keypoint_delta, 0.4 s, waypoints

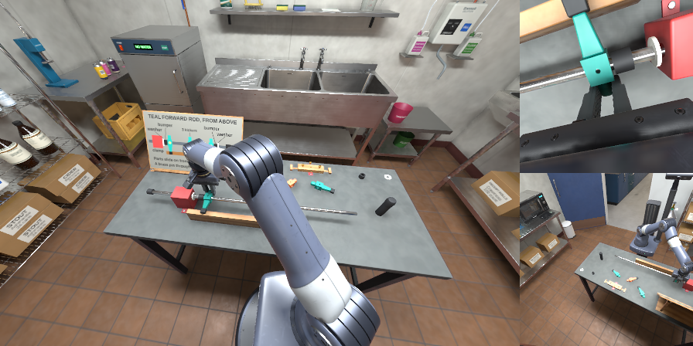R -211 610 437, 2 100 -5, -99 3 11, 18. Base. Head 8 48. Camera 1525, 0 74 67, 100 0 0

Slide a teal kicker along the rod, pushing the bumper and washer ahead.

R494499496479501511514500508
